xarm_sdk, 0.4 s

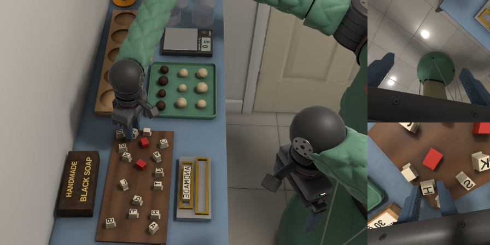R 797 -224 30, 0 1 -100, 72 69 0, 28. L 595 241 251, 0 0 -100, 0 -100 0, 110. Camera 974 611 1038, -24 -61 -76, -93 36 1
right.set_servo_cartesian([796.8, -224.4, 29.9, 179.9, -0.3, 133.8])
right.set_gripper_position(215)
left.set_servo_cartesian([594.6, 240.8, 250.6, -179.9, 0.1, 0.1])
left.set_gripper_position(850)

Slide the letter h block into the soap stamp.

right.set_servo_cartesian([796.9, -224.2, 30.1, 179.8, -0.3, 133.8])
right.set_gripper_position(0)
left.set_servo_cartesian([594.9, 240.8, 250.4, -179.9, 0.1, 0.1])
